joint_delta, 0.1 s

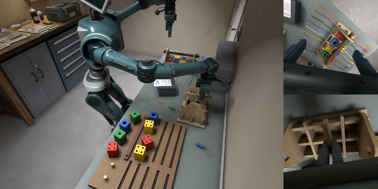R joints 88 41 -90 54 -86 85 32, 599 -355 967, 3 8 -100, -34 -94 -9, 8. L joints 110 28 -87 88 -72 103 -118, 468 110 1163, 0 0 -100, 0 100 0, 110. Torso joints 425. Base. Camera 269 -1057 1599, 0 76 -65, 100 -3 -3

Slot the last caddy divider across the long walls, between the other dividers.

R500500500500500500499493 L500499500500500500501500 B513529482
